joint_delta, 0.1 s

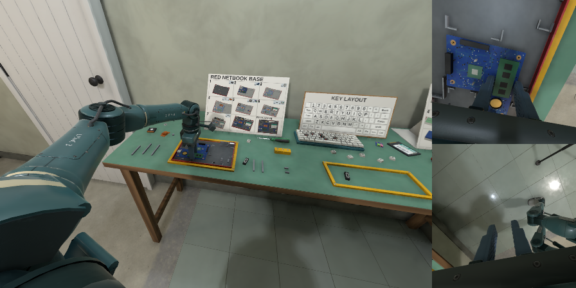R joints 96 92 -88 124 -86 96 -57, 322 -394 981, 1 1 -100, -100 0 -1, 25. L joints 84 46 -101 54 -85 76 -63, 569 417 842, 0 1 -100, -95 -32 0, 34. Torso joints 376. Base. Head 29 36. Camera 106 43 1320, 71 39 -59, 49 -87 0

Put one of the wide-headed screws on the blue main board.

L528516504529497527512500
